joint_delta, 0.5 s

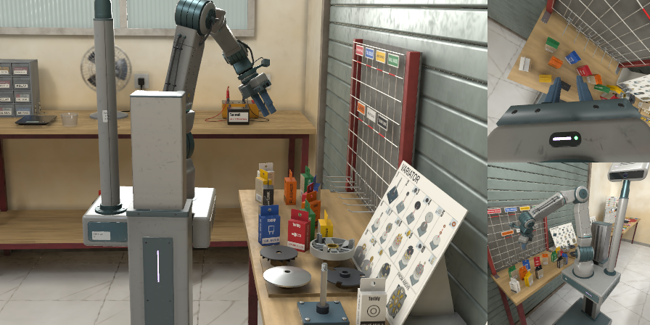R joints -54 -12 -77 120 -48 63 49, 346 -295 325, -7 -51 -85, -74 -54 39, 30. Torso joints 538. Base. Camera -1767 -249 674, 97 2 -24, 2 -100 1

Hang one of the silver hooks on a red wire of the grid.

R252432208446402448657500 B500500500
